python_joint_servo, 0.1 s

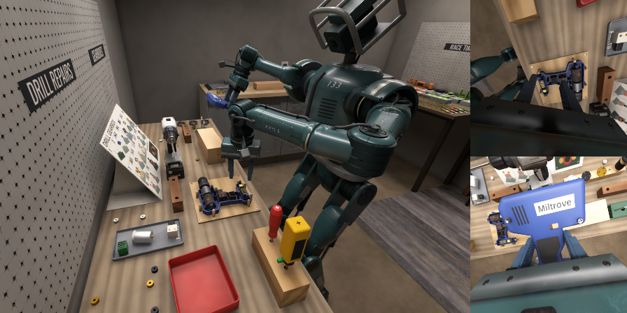R joints 106 62 -84 131 87 -92 -112, 405 -224 299, 41 0 -91, 0 -100 0, 57. L joints 90 38 -88 97 94 -90 123, 469 145 184, -4 -6 -100, 89 -45 -1, 46. Torso joints 425. Base. Camera 677 704 592, -28 -82 -50, -95 30 3
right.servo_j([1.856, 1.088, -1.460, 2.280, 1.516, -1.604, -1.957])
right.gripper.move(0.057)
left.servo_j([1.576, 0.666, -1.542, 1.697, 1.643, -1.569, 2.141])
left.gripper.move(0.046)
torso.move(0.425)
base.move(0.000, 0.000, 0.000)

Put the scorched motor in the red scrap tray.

right.servo_j([1.841, 1.092, -1.470, 2.289, 1.497, -1.590, -1.951])
right.gripper.move(0.047)
left.servo_j([1.486, 0.565, -1.531, 1.532, 1.625, -1.452, 2.248])
torso.move(0.433)
